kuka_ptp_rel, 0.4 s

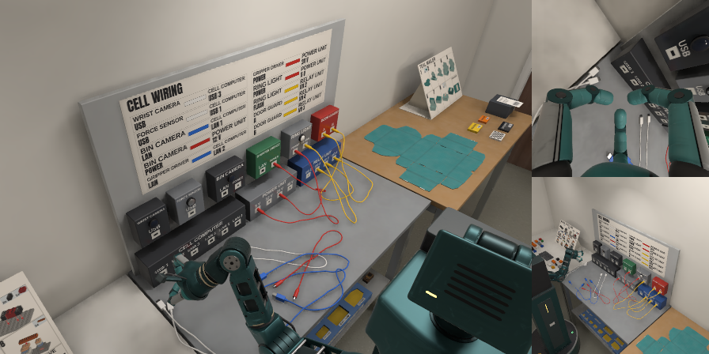R joints 90 46 106 40 -114 81, 143 -582 150, -1 -75 -66, -92 -25 29, 24, tips 0 -20 136, 17 10 137, -18 10 136. Torso joints 485. Base. Camera 435 14 976, -57 -55 -61, -70 71 1

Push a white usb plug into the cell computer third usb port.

PTP_REL {A1 -0.31, A2 -0.55, A3 -3.35, A4 0.73, A5 0.97, A6 -2.59}
GRIP(26.0)
SET_thumb({thumb_x 0.0, thumb_y -1.1, thumb_z 0.1})
SET_index({index_x 1.0, index_y 0.9, index_z 0.1})
SET_middle({middle_x -1.4, middle_y 0.5, middle_z -0.1})
